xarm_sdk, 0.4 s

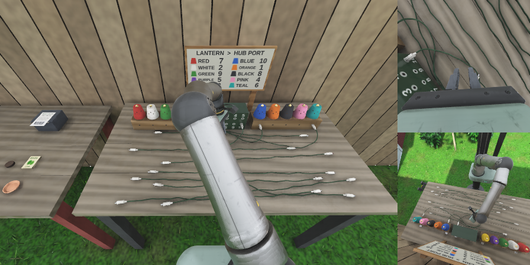R 597 36 96, -18 -25 -95, -87 50 3, 22. Base. Head 0 46. Camera 13 150 704, 70 0 -72, 0 -100 0
arm.set_servo_cartesian([596.9, 36.4, 95.7, 178.1, -17.8, -119.4])
arm.set_gripper_position(168)
base.move(0.0, 0.0, 0.0)
head.move(0.0, 45.8)

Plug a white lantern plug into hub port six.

arm.set_servo_cartesian([587.4, 92.1, 68.9, 179.2, -16.0, -136.8])
base.move(0.0, 0.1, 0.0)
